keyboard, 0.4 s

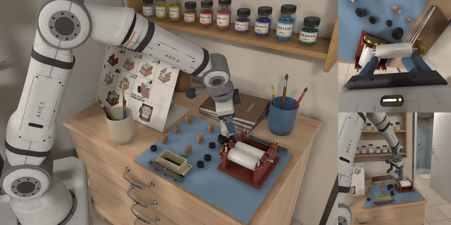R 155 541 747, 28 90 34, 4 -36 93, 93. Camera 722, -4 57 82, 100 7 0

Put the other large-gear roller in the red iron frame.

> d43 f5 s9 k6 q25 l12 x10
